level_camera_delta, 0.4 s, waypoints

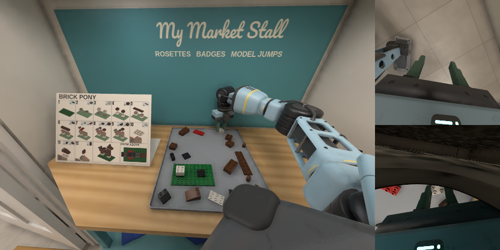R 194 398 616, 2 100 0, 95 -2 31, 30. L -92 1025 -413, 23 95 -22, -71 0 -70, 60. Base. Head -45 31. Camera 1285, 0 52 86, 100 0 0

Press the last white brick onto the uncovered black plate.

R480495458500506501470 B500500500
